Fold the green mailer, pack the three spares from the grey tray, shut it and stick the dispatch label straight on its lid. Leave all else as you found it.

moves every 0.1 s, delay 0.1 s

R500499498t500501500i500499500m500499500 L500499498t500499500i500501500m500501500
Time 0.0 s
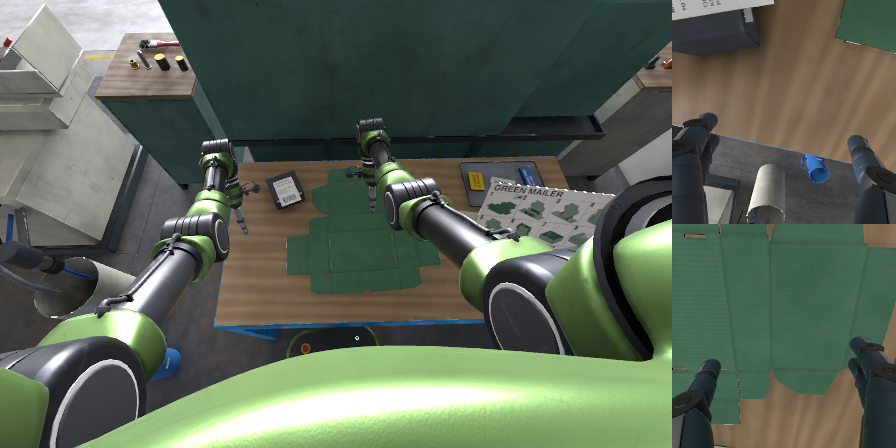C565 R529714384500600500481500598126t500425646i512574647m488574647e541628321 L421714363500600500519500402126t500575645i512426647m488426647e433628300 E489565

R497500503504498506500t500509500i500491500m500491500 L499497506505495506500t500497501i500502501m500502501
R492500509509496515500t500512500i500488500m500488500 L497495519512486516500t500491503i500507502m500507502
R488499515514493523500t500511500i500489500m500489500 L497491528519478524500t500496501i500503501m500503501
R487496517517491526500t500503500i500501500m500501500 L497486531523473526500t500492503i500507502m500507502
R488491518520490526500t500509501i500493501m500493501 L500480529525471525500t500504499i500498499m500498499
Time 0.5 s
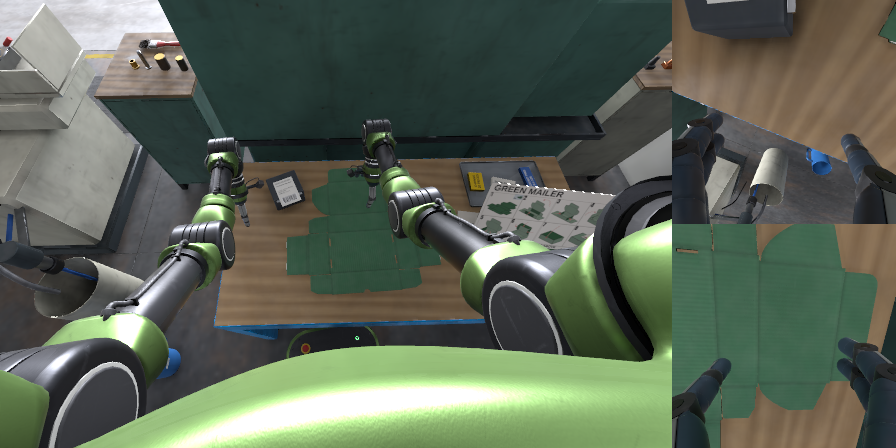C565 R526714388483598509477487597107t500437646i512561647m488561647e544631318 L419713370481598512533517407121t500569647i512431648m488431648e436631297 E489565

R489487517522489525500t500503500i500497500m500497500 L503475526527469522500t500504498
R490482516523489524500t500503499i500497499m500497499 L506471522529468518500i500496498m500496498
R491477514524489523500t500498499i500502499m500502499 L509468517530467515500
R494471512526489522500t500513501i500492501m500492501 L513465512531466511500t500501499
R496467510527489520500t500501500i500500499m500500499 L516464507532465507500
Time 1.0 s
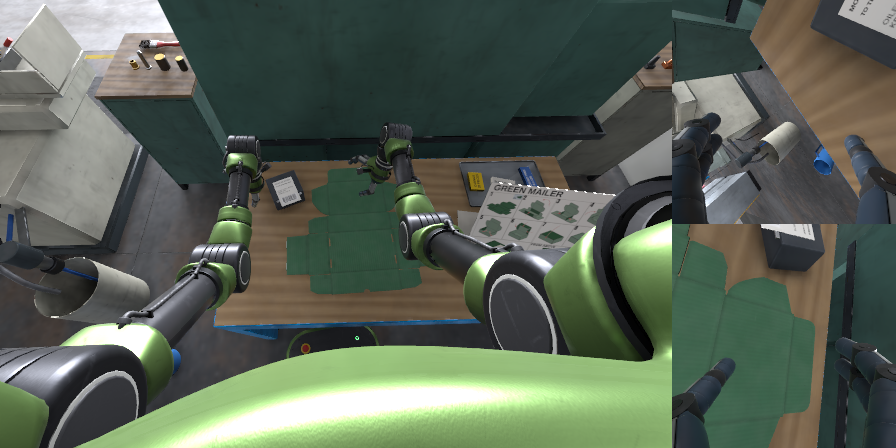C565 R520708395448579532474450583102t500441646i512560647m488560647e550639308 L420702381445578529556561444126t500572646i512429647m488429647e443638289 E489565

R499462506528489518500t500509501i500493501m500493501 L520463501532465502500
R501459502529489516500t500494499i500502499m500502499 L524463496532466498500
R503455498531489514500t500495499 L528463492532467493500
R504452495532489512500 L530464489532468490500
R505450491532490510500 L532464486532469485500
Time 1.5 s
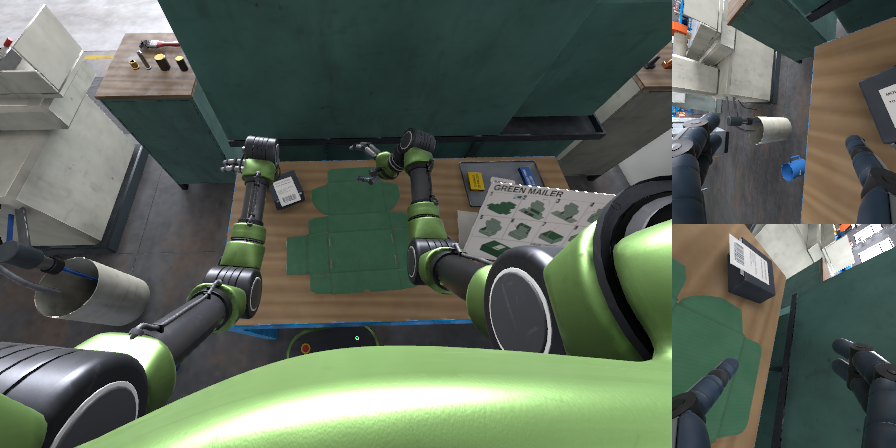C565 R520691398425547547479416551097t500443646i512557647m488557647e554646295 L429686381430565529569572508126t500573645i512428646m488428646e448645278 E489565

R506448488532491509500i500501500m500501500 L535465484532470482500
R508446484533491507500 L537465483531472478500
R509445481534492506500 L539465482530474475500
R509444478534493504500 L541465480529476472500
R510444475534494503500 L543464479528478470500
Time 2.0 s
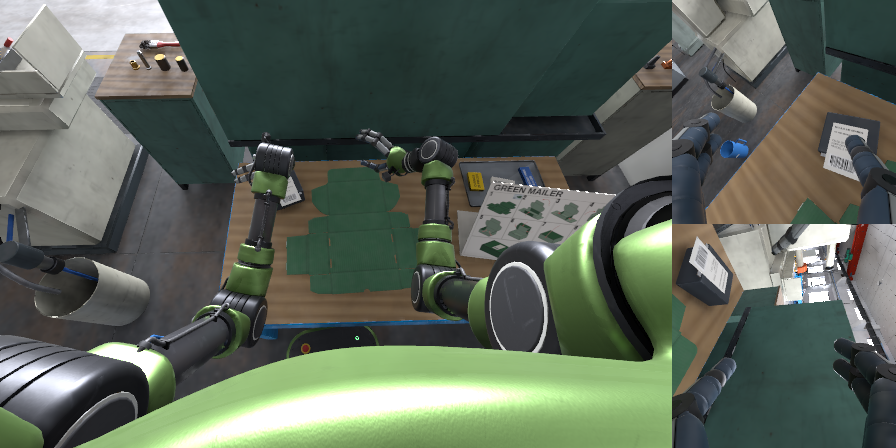C565 R522671394416518551485402509100t500441645i512558647m488558647e556651282 L442673376435570530570540559126t500573645i512428646m488428646e451650267 E489565

R508455478527495502500 L535471483522483475500
R505472485517497501500 L521482489513490484500
hold
hold
R499499500
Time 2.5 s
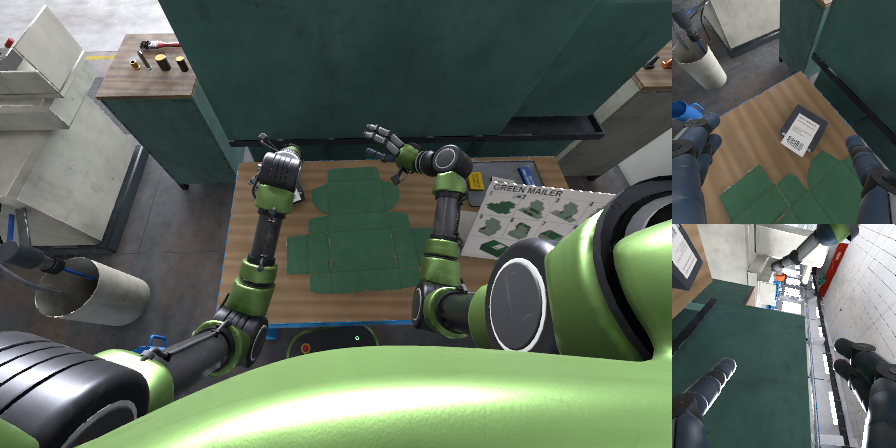C565 R525654388412499548488404476100t500441645i512558647m488558647e556654273 L455663371450578538561500579126t500573645i512428646m488428646e451652259 E489565

hold
hold
hold
R499498497 L499498497
R499498497 L499498497
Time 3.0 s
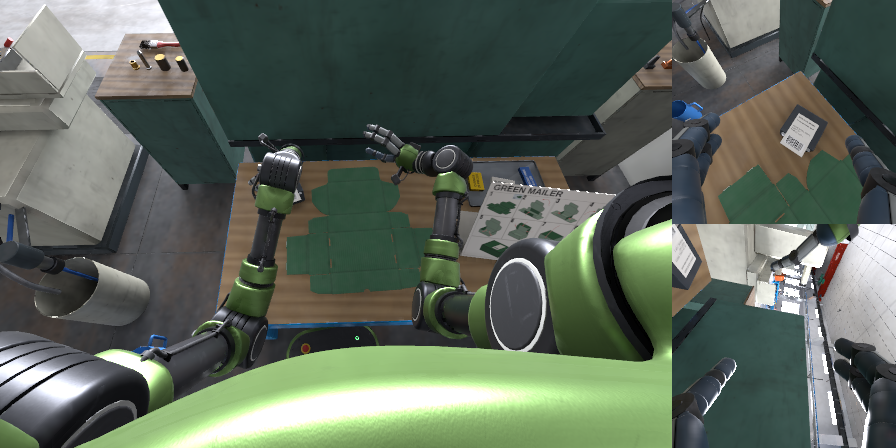C565 R525654387412498548488404475100t500441645i512558647m488558647e556654272 L455663371450578538561500579126t500573645i512428646m488428646e451652258 E489565

hold
R499499498
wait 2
B499500500
B493499498
B484497496
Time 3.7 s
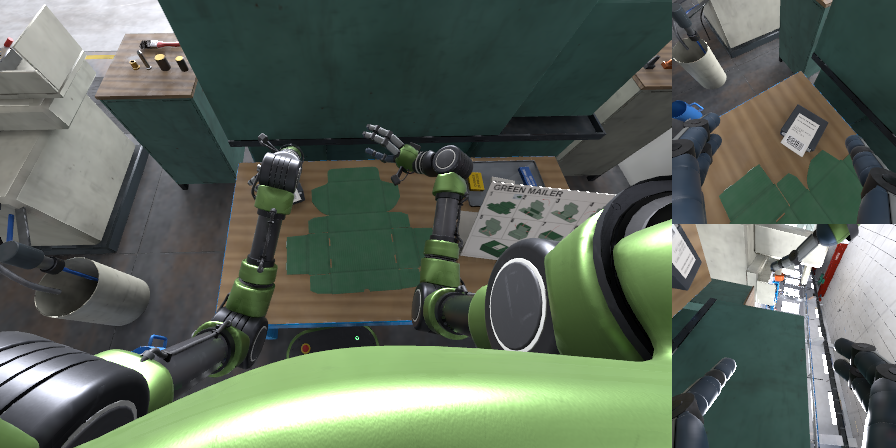C565 R525654387412498548488404475100t500441645i512558647m488558647e556654272 L455663371450578538561500579126t500573645i512428646m488428646e451652258 E489565

B474494494
B465493492
B456492490
B449490488
B444489487
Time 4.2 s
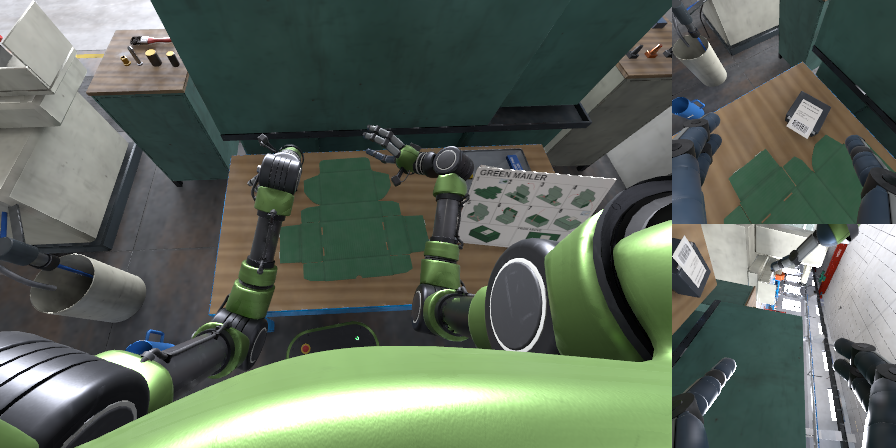C565 R525654385412498548488404475100t500441645i512558647m488558647e556654270 L455663369450578538561500579126t500573645i512428646m488428646e451652256 E489565

B440489486
B436488485
B434487485
B433487484
B434488484
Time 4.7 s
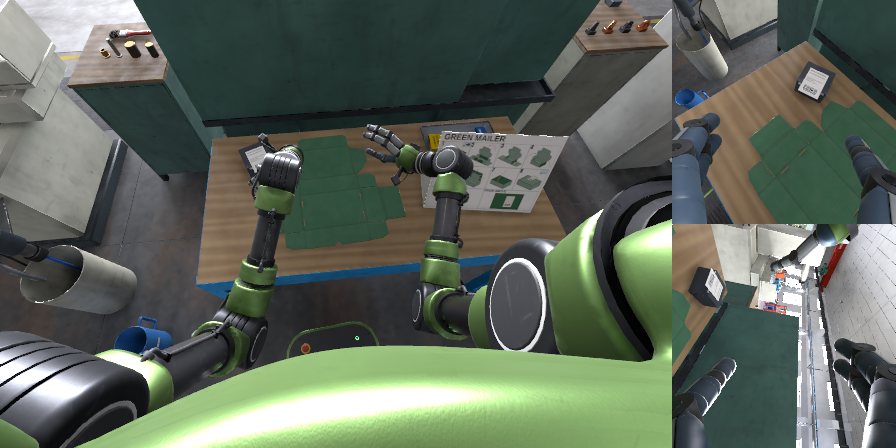C565 R525654386412498548488404475100t500441645i512558647m488558647e556654271 L455663370450578538561500579126t500573645i512428646m488428646e451652257 E489565

B437488485
B440489486
B445490487
B452491489
B459492491
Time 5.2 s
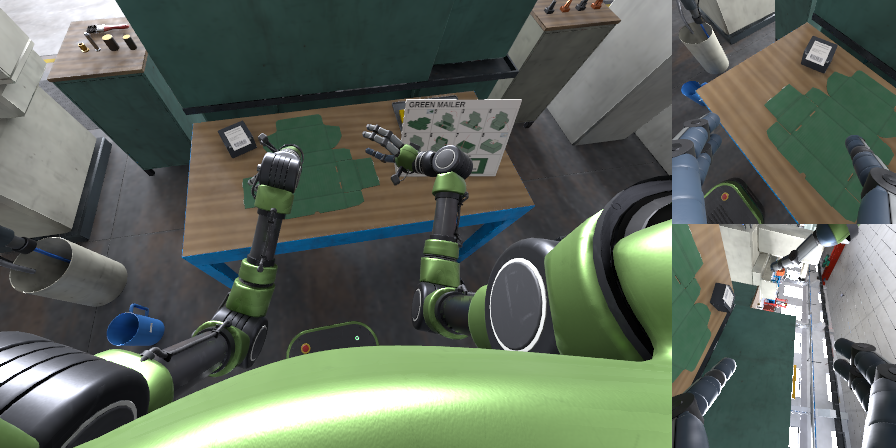C565 R525654387412498548488404475100t500441645i512558647m488558647e556654273 L455663371450578538561500579126t500573645i512428646m488428646e450652259 E489565

B467493492
B476495494
B486497497
hold
hold
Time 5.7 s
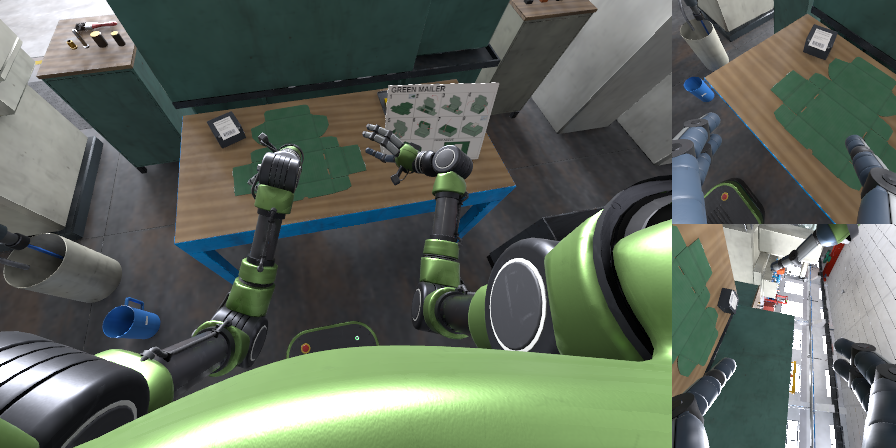C565 R525653388412498548489404475100t500441645i512558647m488558647e555654274 L455662372450578538561500579126t500573645i512428646m488428646e450652260 E489565

hold
hold
hold
hold
hold
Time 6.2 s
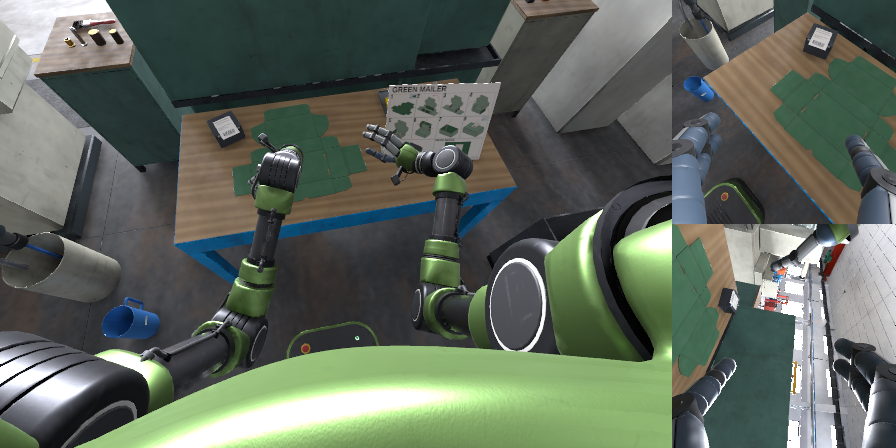C565 R525654386412498548488404475100t500441645i512558647m488558647e556654271 L455663370450578538561500579126t500573645i512428646m488428646e451652257 E489565

hold
hold
hold
hold
hold
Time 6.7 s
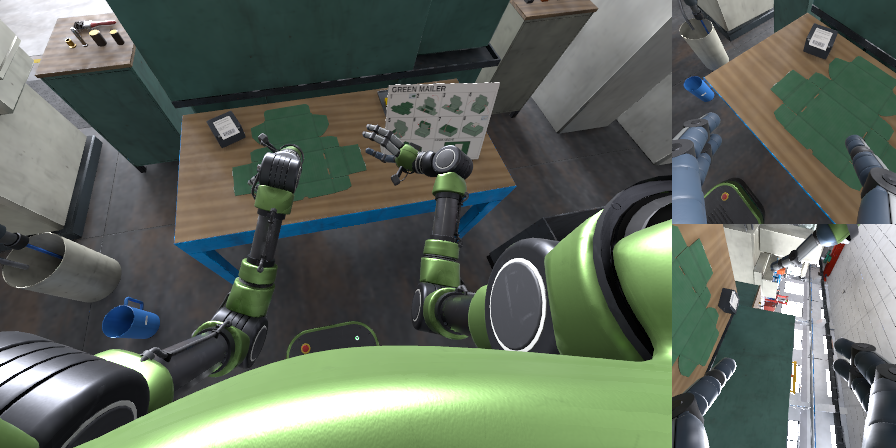C565 R525654387412498548488404475100t500441645i512558647m488558647e556654272 L455663371450578538561500579126t500573645i512428646m488428646e451652258 E489565

hold
hold
R499502499e500503501 L499503499e500503501
R499508499e500508502 L499508499e500508501
R499514499e500515501 L499514499e500515501
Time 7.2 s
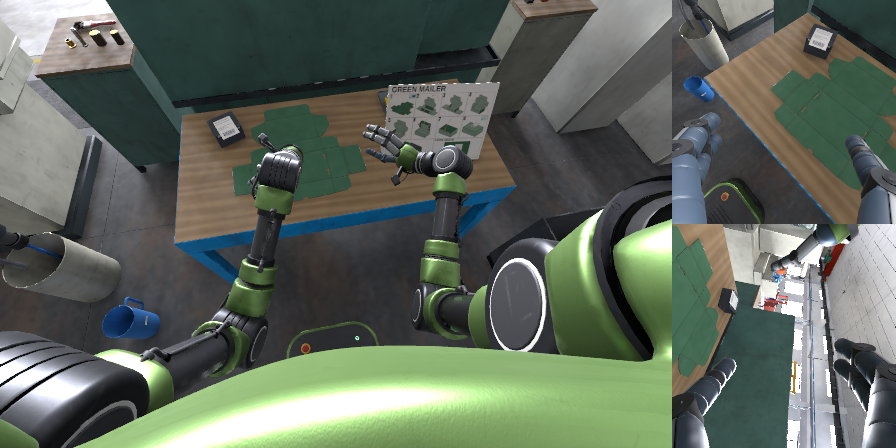C565 R525654387412498548488404475100t500441645i512558647m488558647e556654272 L455663371450578538561500579126t500573645i512428646m488428646e451652258 E489565

R500520499e500521501 L500520499e500521501
R500526499e500525501 L500526499e500525500
R500532499e500527500 L500532499e500527499
R499532499e500527500 L499532499e500528499
R499530498e500527500 L499530499e500527500
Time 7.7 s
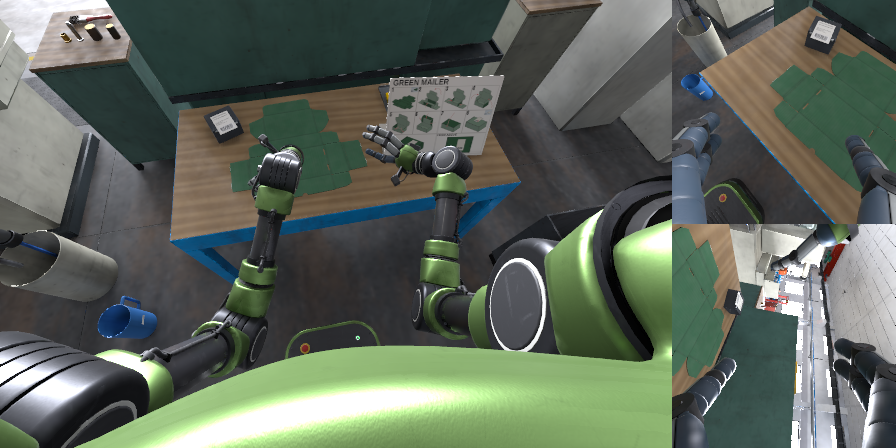C565 R525655387412498548488404475100t500441645i512558647m488558647e556654272 L455664371450578538561500579126t500573645i512428646m488428646e451652258 E489565

R499526498e500527501 L499526499e500527501
R499525498e500527501 L499526498e500527501
R500525499e500527501 L500526498e500527501
R500527499e500527501 L500527498e500527501
R500526499e500527501 L500526499e500527501
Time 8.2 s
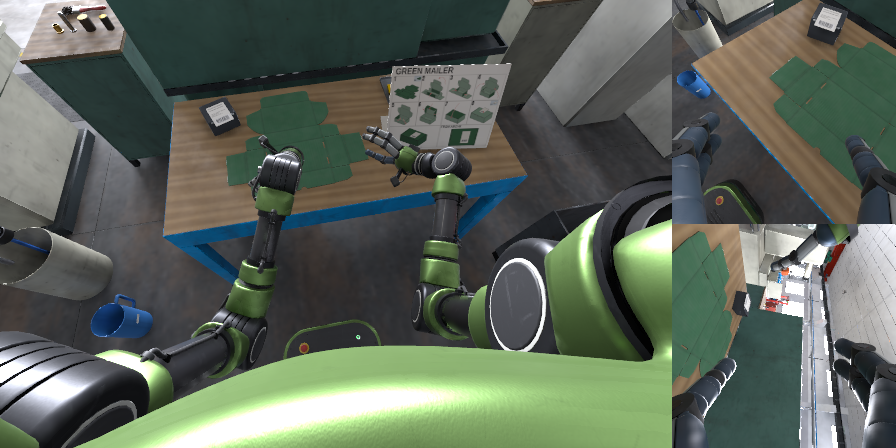C565 R525655387412498548488404475100t500441645i512558647m488558647e556655272 L455664371450578538561500579126t500573645i512428646m488428646e451653257 E489565

R499526499e500527501 L499526499e500527501
R499526499e500527501 L499527499e500527501
R499527499e500527501 L499527499e500527501
R500527499e500527501 L500527499e500527501
R500526499e500527501 L500526499e500527501
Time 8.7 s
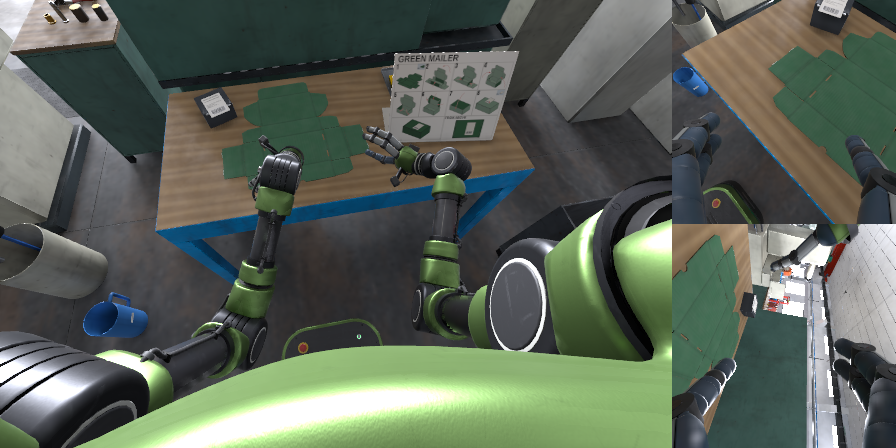C565 R525656387412498548488404475100t500441645i512558647m488558647e556654272 L455665371450578538561500579126t500573645i512428646m488428646e451652257 E489565

R500525499e500527501 L500525499e500527501
R499526499e500527501 L500526499e500527501
R499526499e500527501 L499526499e500527501
R499526498e500527501 L499526499e500527501
R500524498e500527501 L499524499e500527501
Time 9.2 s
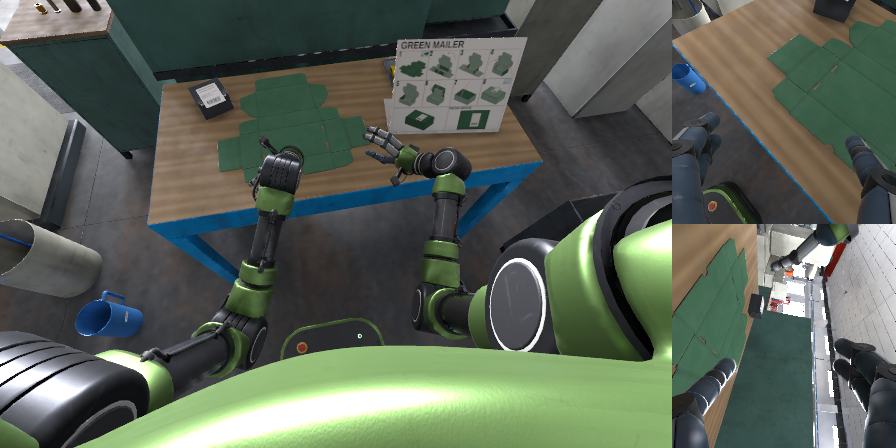C565 R525656387412498548488404475100t500441645i512558647m488558647e556654272 L455664371450578538561500579126t500573645i512428646m488428646e451652258 E489565

R500521498e500527502 L500521499e501526503
R500515499e500522502 L500515499e501522503
L500509499
hold
R499501499
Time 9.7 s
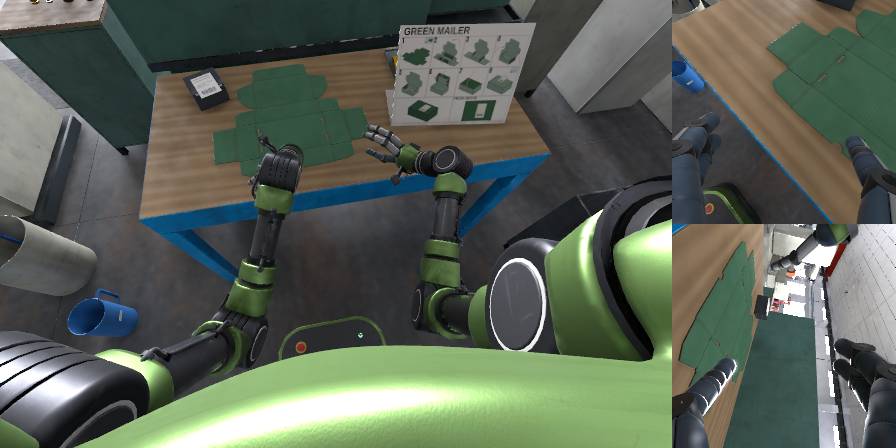C565 R525654387412498548488404475100t500441645i512558647m488558647e556654272 L455663371450578538561500579126t500573645i512428646m488428646e451652258 E489565

hold
hold
hold
hold
E511493
E530481
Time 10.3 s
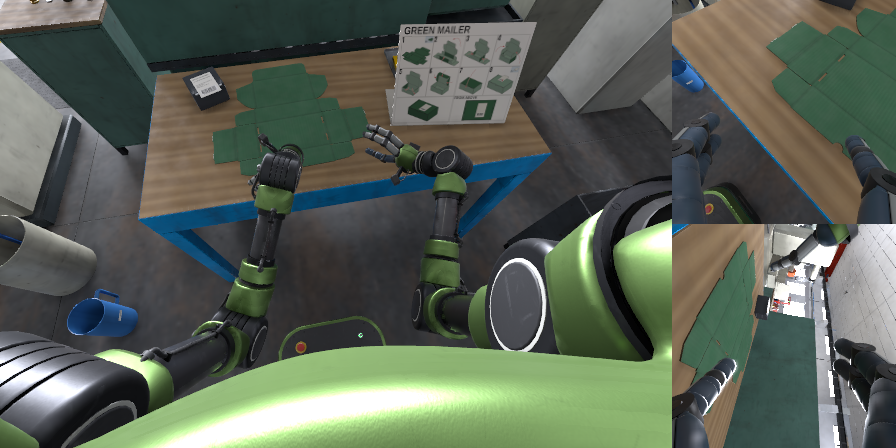C565 R525654387412498548488404475100t500441645i512558647m488558647e556654272 L455663371450578538561500579126t500573645i512428646m488428646e451652258 E489565

E544472
E540475
hold
hold
hold
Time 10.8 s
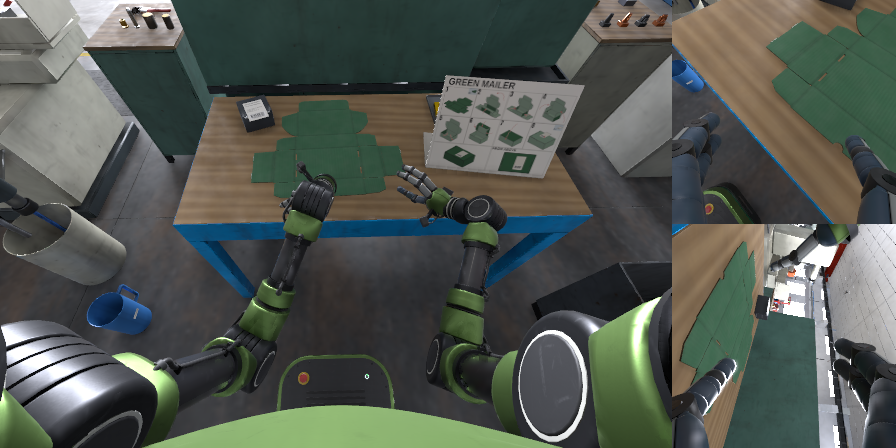C559 R550656379422498562484404477100t500441645i512558647m488558647e562655261 L479665375457578546573500568126t500573645i512428646m488428646e456654265 E499558

hold
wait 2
L500500502
L502506520
L505513541
L507519558
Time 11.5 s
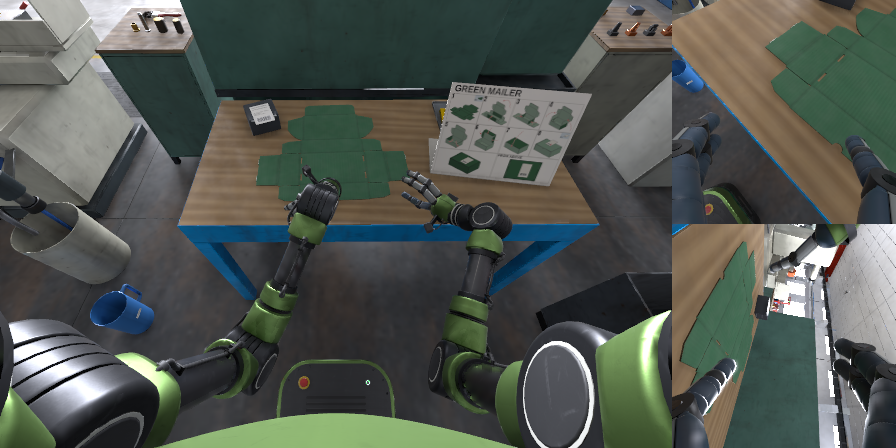C558 R552656378422498563484404478100t500441645i512558647m488558647e562656260 L481665376458578547574500567126t500573645i512428646m488428646e457654266 E500558

L508520565
L509521566
L508520566
L508520565
L508522563
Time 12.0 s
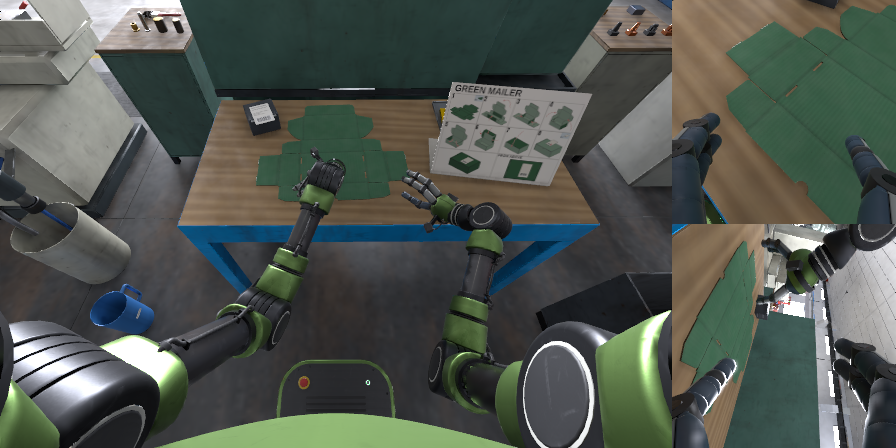C558 R552656378423498563484404478100t500441645i512558647m488558647e562655259 L484674402457578546574501567126t500573645i512428646m488428646e463645286 E500558

L507530552
L505537538
L502534521
L500525509
L500517502
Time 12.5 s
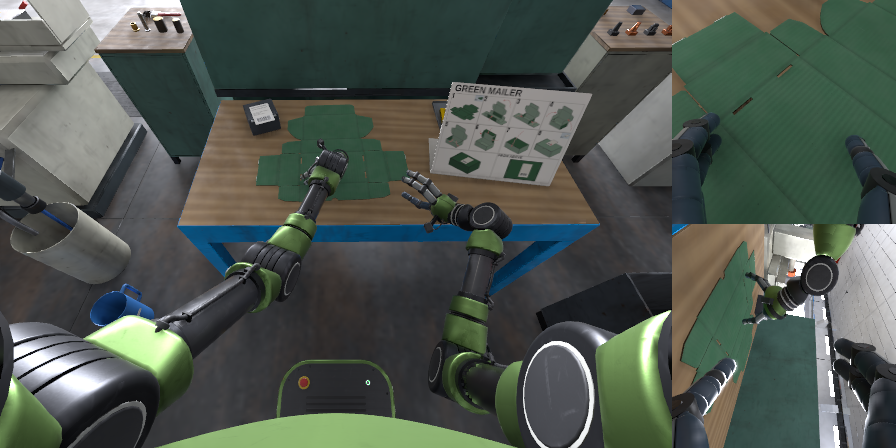C558 R552656378423498563484404478100t500441645i512558647m488558647e562655259 L487686423457578546574501567126t500573645i512428646m488428646e468632304 E500558

L500513499
L499511498
hold
Lm500503502
Lm500504502
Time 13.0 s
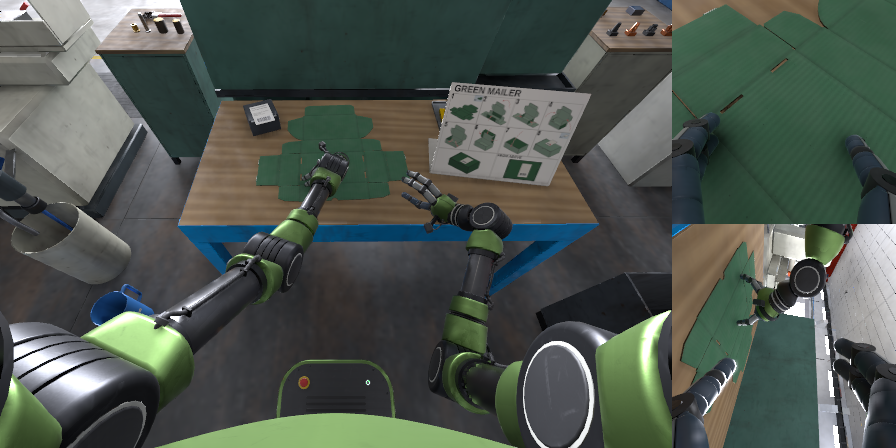C558 R552656378422498563484404477100t500441645i512558647m488558647e562656260 L487690425457577546575502567126t500573645i512428646m488425645e469629308 E500558

Lm500505502
Lm500506503
R499501507 L497509490m500507503
R500505521 L497509479502501497500m500507503
R501509535 L497509469501502497500m500507502
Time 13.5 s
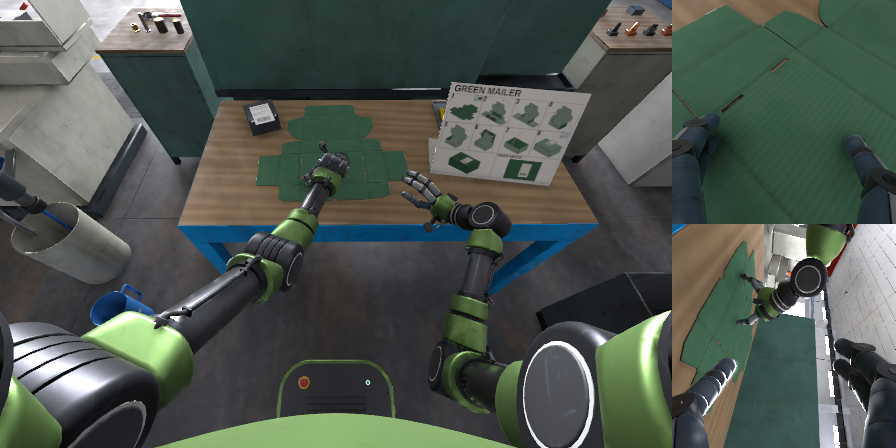C558 R552656380422498563484404477100t500441645i512558647m488558647e562655260 L487689424456577546575503566126t500573645i512428646m488427647e469629308 E500558

R501511542 L497510461501502497500m500505502
R501512544 L497511458501502497500m500503501
R501512544 L498511457501502496500m500501500
R501512545 L497511457501502496500m500499500
R501511545 L497511458m500498500
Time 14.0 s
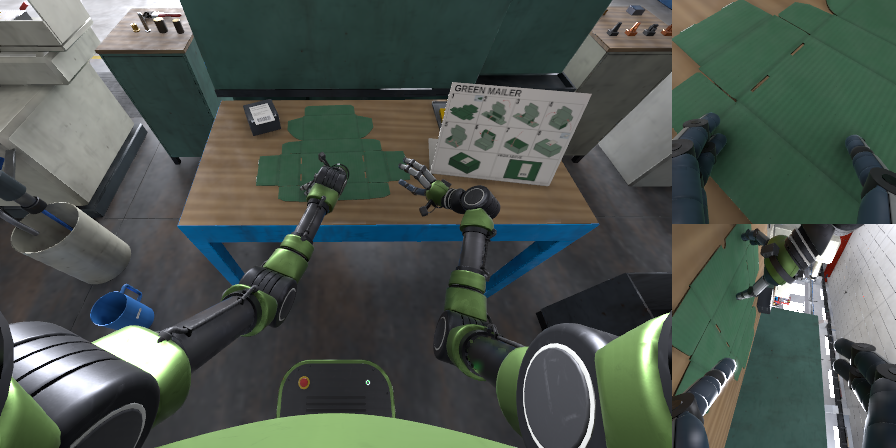C558 R553661397422498563485404477100t500441645i512558647m488558647e566652274 L487689411458577549578503562125t500573645i512428646m488433648e465641294 E500558

R501511545 L497511458501501496500m500497500
R501511545 L497510459501501496500m500499500
R501512545 L497509459501502496500
R501512544 L497508460501502496500
R501512544 L497508460501502496500m500504501
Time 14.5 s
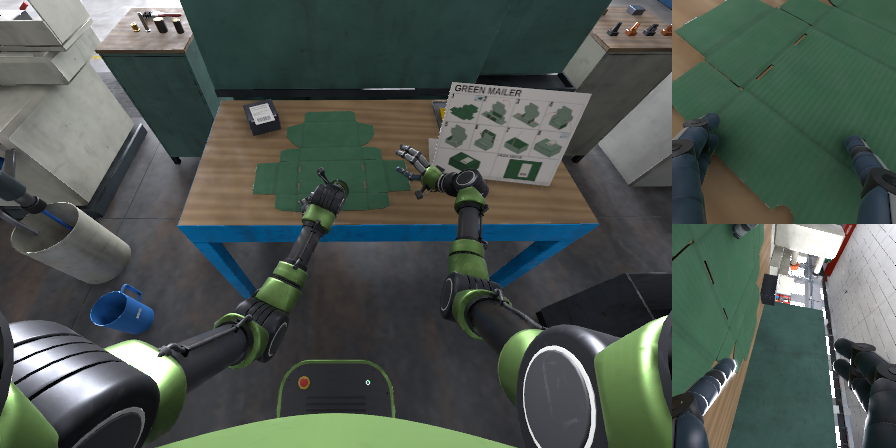C558 R554666414422497563485404477100t500441645i512558647m488558647e570643292 L487690397460577550580503559126t500573645i512428646m488426646e461649279 E500558

R501512543 L497506461m500504501
R500509536 L498506466501501497500m500505501
R500505522 L498507476m500504502
Lm500504502
R499501502 Lm500504502
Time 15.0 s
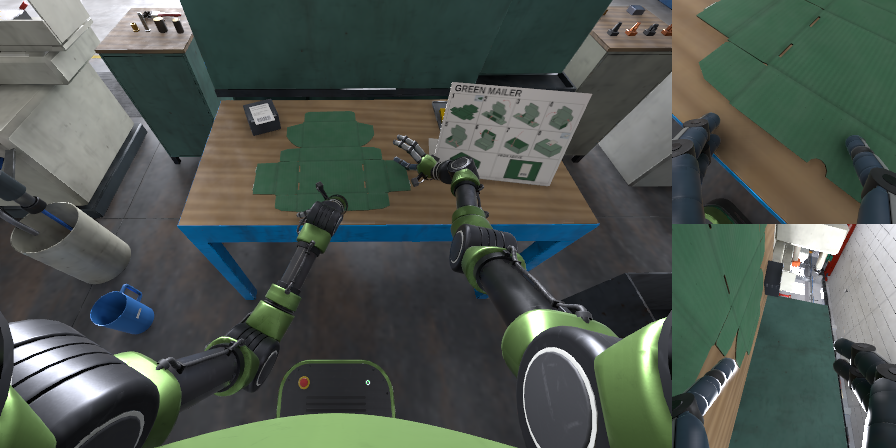C558 R554670431422497563485404477100t500441645i512558647m488558647e574627312 L487690383463577552583502556126t500573645i512428646m488427646e456654267 E500558

L498507495m500504502
hold
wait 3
R499499499
R499499500
hold
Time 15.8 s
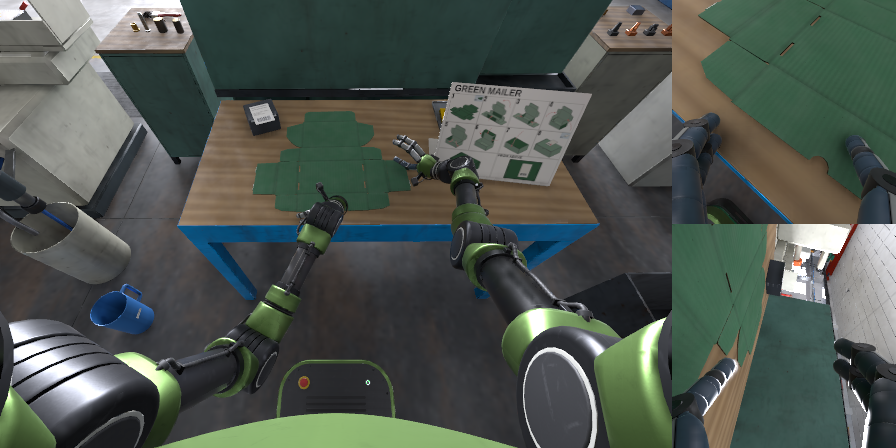C558 R554671431422498563484404478100t500441645i512558647m488558647e574625313 L487690383462577552583503556126t500573645i512428646m488428647e456654266 E500558

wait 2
Lm500504501
hold
L498506496
L498499496
L498490498
L498489515501498497500m500503501
L498490535501497498500m500501500
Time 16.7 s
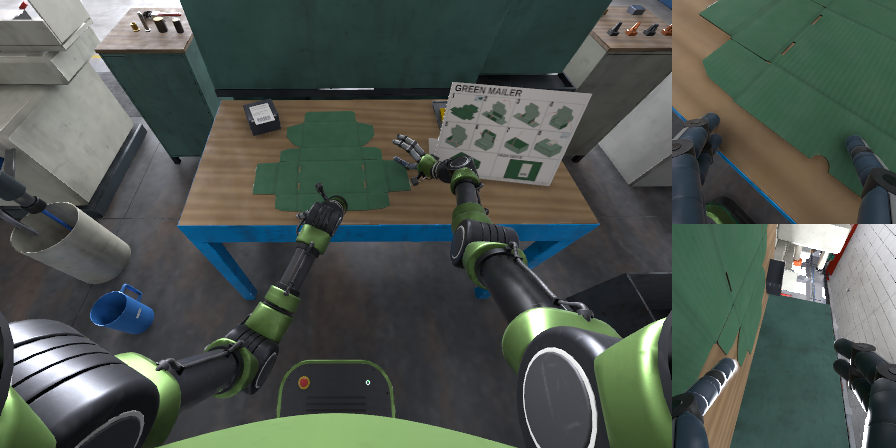C558 R554671431422498563484404478100t500441645i512558647m488558647e574625313 L487689382463578551583502556126t500573645i512428646m488430647e456654265 E500558

L498495550501496499500m500498499
L498497556500495499500m500497499
L497498558500495499500
L497498558500496499500
L497498558501496500500
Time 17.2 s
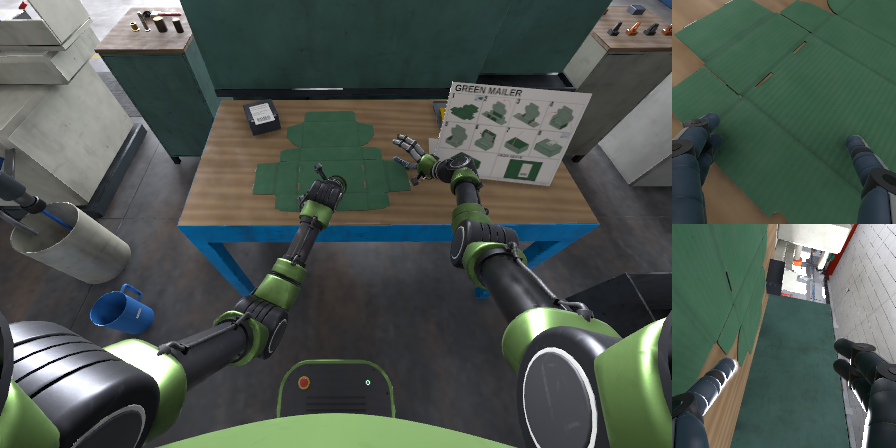C558 R554671431423498563484404478100t500441645i512558647m488558647e574625313 L486687401461578549579501561126t500573645i512428646m488429647e461647282 E500558

L497499556501496500500
L498502541
L499507522
L499511507
L499512500
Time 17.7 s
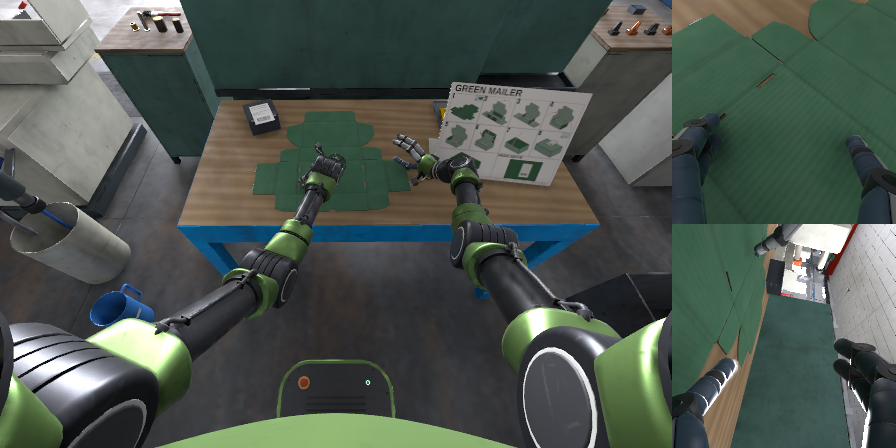C558 R554671431423498563484404478100t500441645i512558647m488558647e574625313 L485688420459578547576501565126t500573645i512428646m488429647e466634301 E500558

L499511498
L498511496
L498510487
R497500499 L497510475500501498500m500503502
R496500499 L498510464m500503501
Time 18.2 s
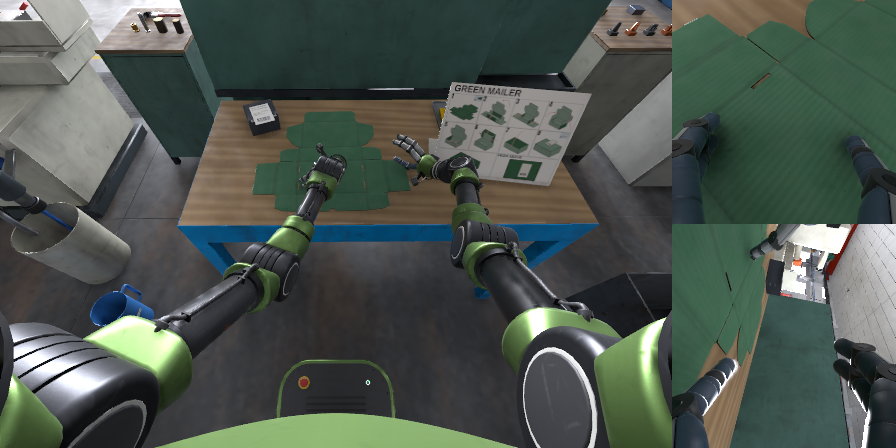C558 R554671431422498563484404478100t500441645i512558647m488558647e574625313 L485689422457577548576502565126t500573645i512428646m488427646e467633303 E500558

R496500498 L498509459501502497500m500504502
R496500498 L498509458
R496500498 L498509459501501496500
R496500499 L498509459501501496500
R496500499 L498509459501501496500m500504502
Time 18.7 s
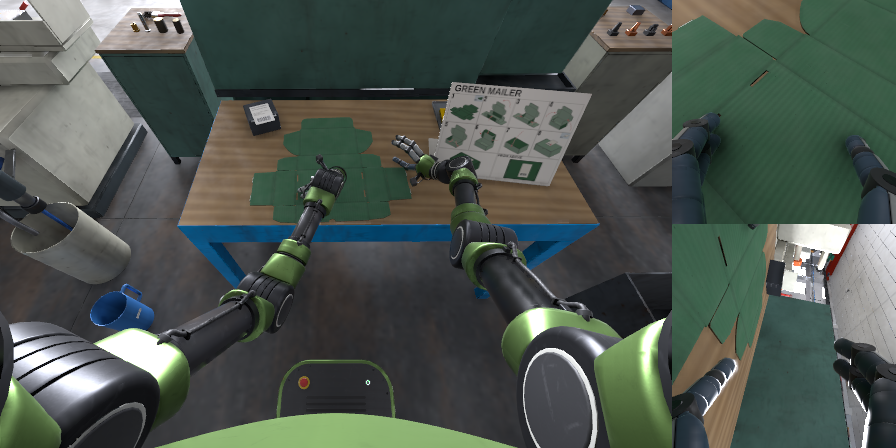C558 R553671431422498563484404477100t500441645i512558647m488558647e574625314 L485689409459577549579503562126t500573645i512428646m488427646e463643290 E500558

R496500499 L498509459501501497500
R496500499 L498509459501501497500
R497501499 L498509459501501497500
R497500499 L498509459501501496500m500504501
R497500499 L498509459501501496500
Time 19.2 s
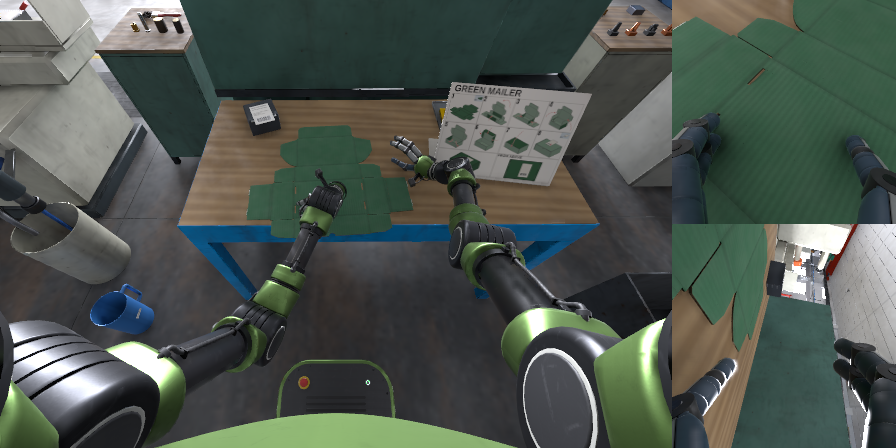C558 R552672431422498563484404478100t500441645i512558647m488558647e573625314 L486689395460577550581503559126t500573645i512428646m488427647e459650276 E500558

R496500499 L498509459501501496500
R496501499 L498509458501501496500m500504501
L498509460
L498509469501500496500
R498499499 L498509481
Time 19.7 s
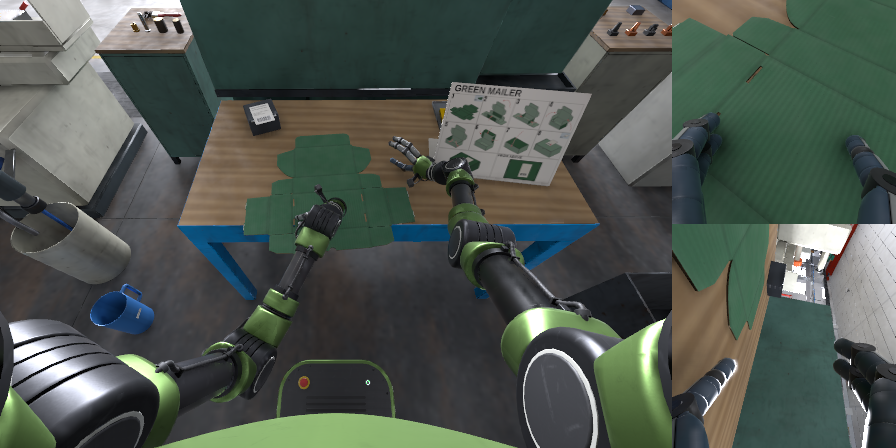C558 R551673431422498563484404477100t500441645i512558647m488558647e573625314 L486690379462577552583503556126t500573645i512428646m488429646e455655263 E500558

hold
Lm500503502
Lt500499501
hold
R498499499 L498509494500500497500
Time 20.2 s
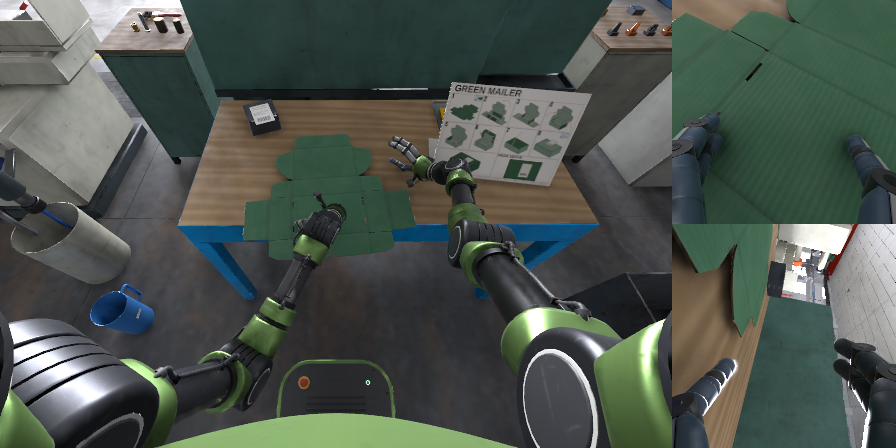C558 R551673432422498563484404477100t500441645i512558647m488558647e573625314 L486689376463577553583502556126t500573645i512428646m488429647e453655259 E500558

R497499499 L497509493500503497500m500502501
R495499499 L496509492500505497500
R494499499 L496509492500506498500
R494499499 L495510493500506498500m500501500
R495499499 Lt500498501
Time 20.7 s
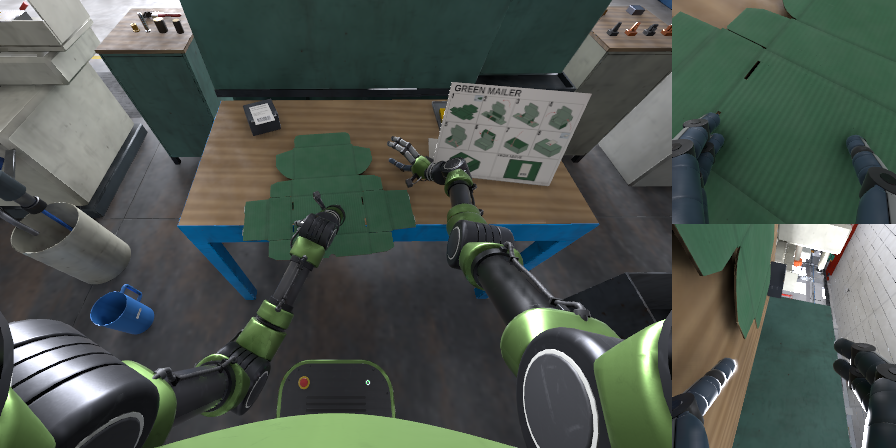C558 R550673432422498563484404478100t500441645i512558647m488558647e572625314 L486689375466577554586501552126t500574645i512428646m488431648e452656258 E500558

Lm500499500
Lm500498500
Lm500497500
L496510497t500497501m500497499
Lm500497499
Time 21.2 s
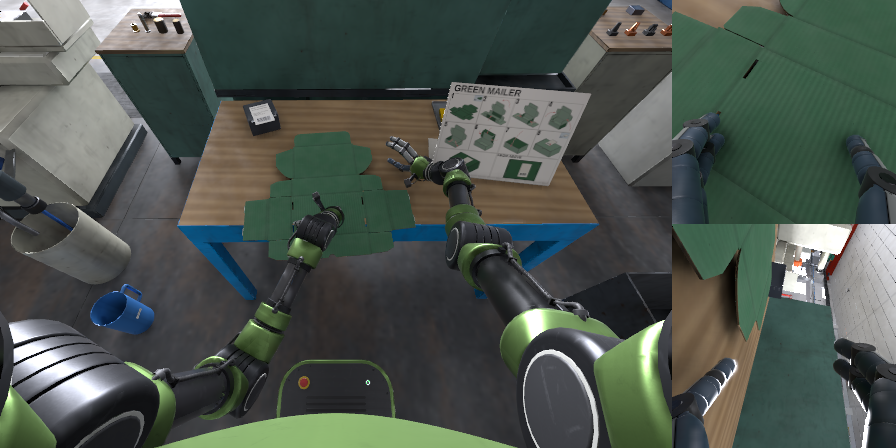C558 R549673432422498563484404477100t500441645i512558647m488558647e571626314 L486689374468577555587501549126t500574646i512428646m488431648e451656257 E500558

Lm500496499
Lm500496499
R498499500
Lm500497499
hold
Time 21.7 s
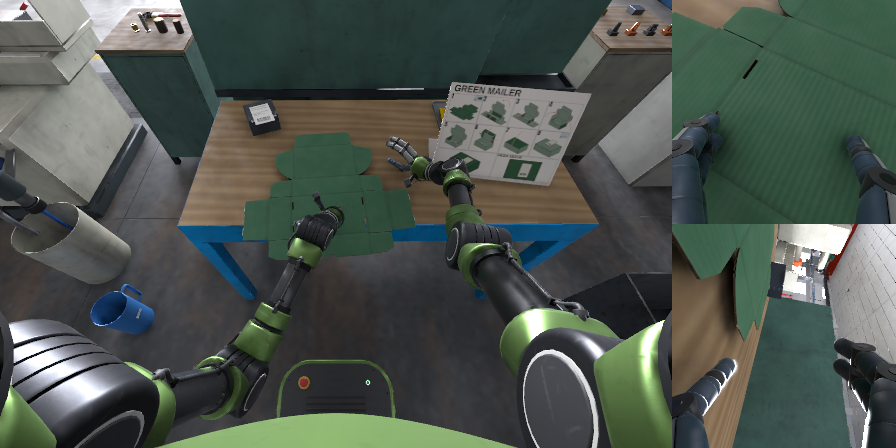C558 R549673432422498563484404478100t500441645i512558647m488558647e571626314 L486689374468577555587501549126t500573646i512428646m488428647e451656257 E500558

hold
L495509495506501499500t500497501
R496499501500500499500 L495509494513501499500m500498499
R484501509499501496500 L495509493518501499500
R469502518499502494500 L496509494519501498500
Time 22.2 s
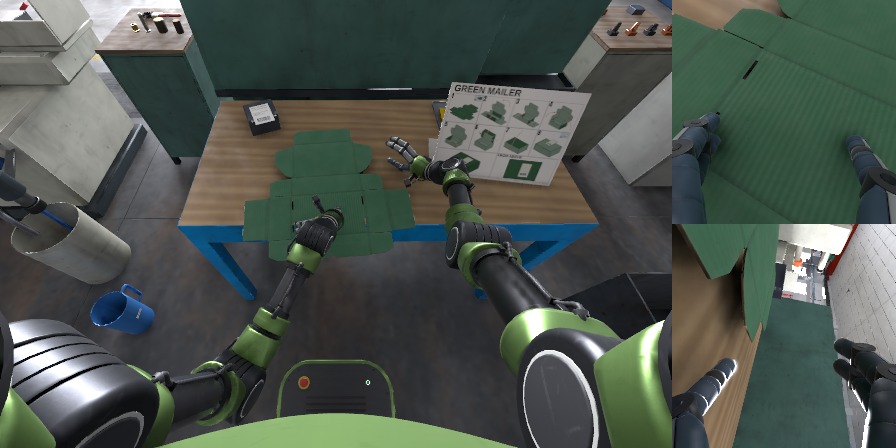C558 R548673432423498563484404478100t500441645i512558647m488558647e571625314 L485689374468572562587497549126t500574645i512428646m488427646e450656254 E500558

R459502516499500495500 L496509495514501498500t500496501
R456500508499498498500
R457500500499496501500 Lm500501500
R459498496500495502500 L497510499499500499500m500501501
R470492493505493503500 L496510500492500499500t500496501m500502501
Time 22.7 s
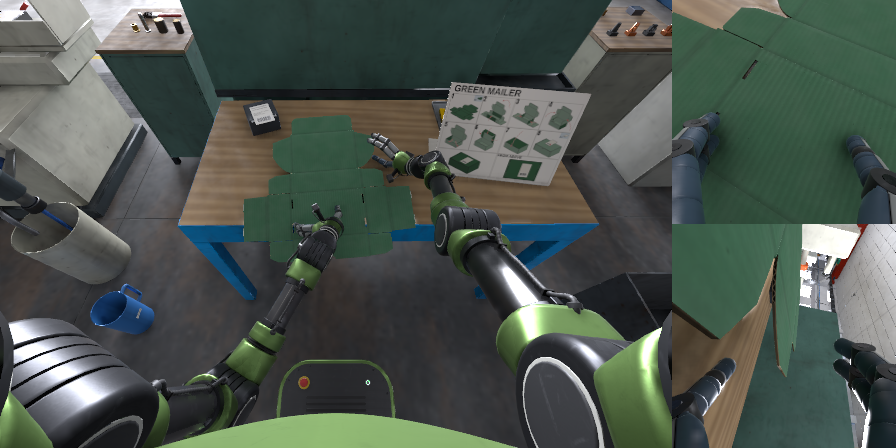C558 R532673436421502562481404478100t500441645i512558647m488558647e565620320 L486689373468562572587490547126t500574645i512428646m488426645e448657248 E500558

R483485490509490503500 L496510501485500498500
R493478486512487503500 L496510501479501498500
R498473484512485504500 L497510501477501498500t500495502m500503501
R501469480511482504500 L497509501478501498500m500503502
R503465476509479504500 L497509499481500499500t500494503
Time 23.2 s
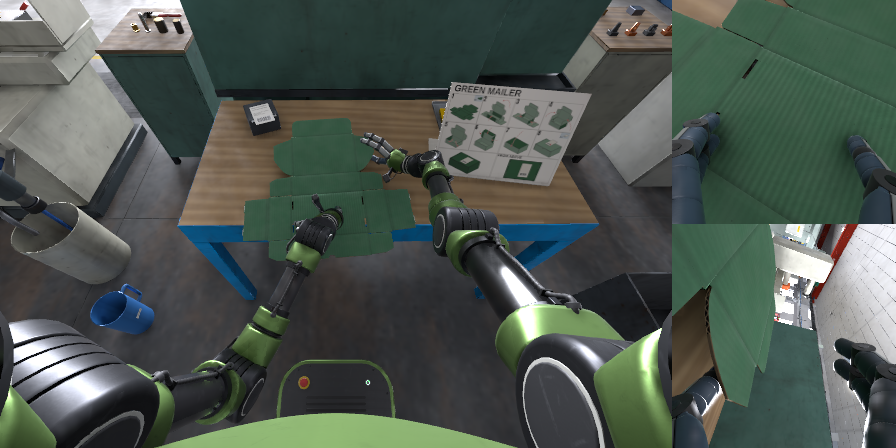C558 R527666431413491548490407464101t500439645i512558647m488558647e564620319 L485690374469577556587499548126t500574644i512428646m488426646e451656255 E500558

R504462472506477504500 L497509498488500501500m500504502
R504462468504476504500 L498509496495500504500
R504465464502475504500t500505501 L498510495502500506500
R504469461500475504500 L499510495506500508500t500493503m500504501
R503475462498477503500t500506502 L499510495507500508500
